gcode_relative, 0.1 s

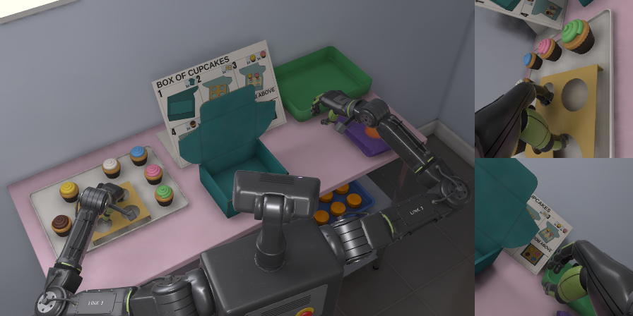R 503 -385 207, 40 13 -91, 87 27 42, 22, tips 15 28 125, 24 65 125, 6 65 126, -10 40 66, -21 39 59. L 541 285 21, 18 20 -96, -77 64 -1, 58, tips 15 -10 125, 23 -84 126, 6 -83 125, -10 -40 67, -22 -39 60. Base. Camera -599 313 1422, 63 -24 -74, -37 -93 -1

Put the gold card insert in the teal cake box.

T1 G91 G1 X0.0 Y0.0 Z0.0 A0.0 B0.0 C0.0 S22.3
T2 G91 G1 X0.0 Y0.0 Z0.0 A0.0 B0.0 C0.0 S52.6
T2 M100 (index) 0.9 2.1 -0.1
